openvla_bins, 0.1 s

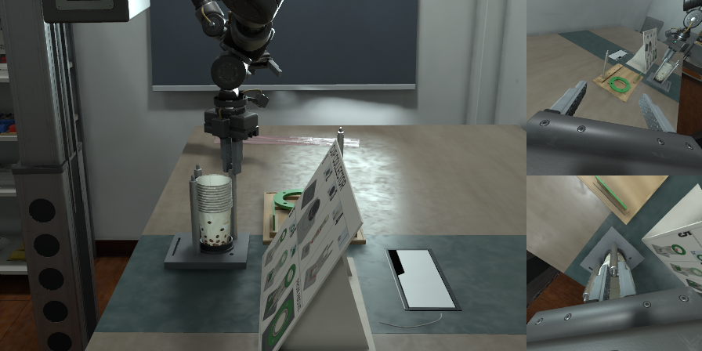R -66 -18 1391, 1 95 32, 81 18 -56, 15. L 0 -294 1890, 43 57 -70, -89 14 -43, 88. Base. Camera 625, -1 -94 -33

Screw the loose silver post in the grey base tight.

128 128 128 128 169 142 0 128 128 128 128 128 128 204 128 128 128
